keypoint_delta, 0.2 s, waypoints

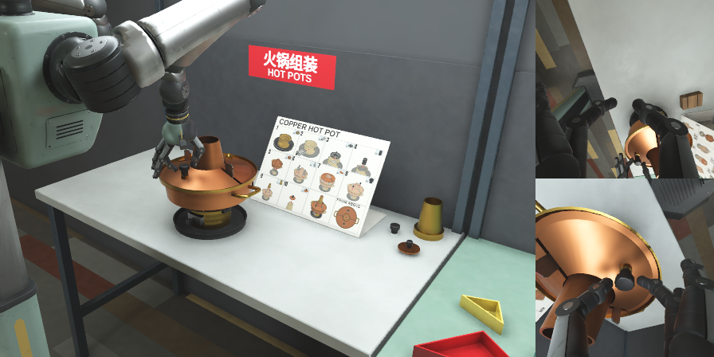R -233 523 1281, 1 98 21, -94 8 -32, 34, tips 0 -26 144, 23 83 143, 0 25 147, -23 81 143. L -499 424 1515, 1 100 0, 81 -1 58, 21, tips 0 20 145, 23 -102 129, 0 -19 146, -23 -103 129. Base. Camera 748, 0 40 92, 100 -1 0

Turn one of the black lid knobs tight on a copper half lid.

R500498511503505484494502480t500499500i500514491m500501500r500514492 L500500500504500502496500497t500500500i500500500m500500499r500500500 B500500500
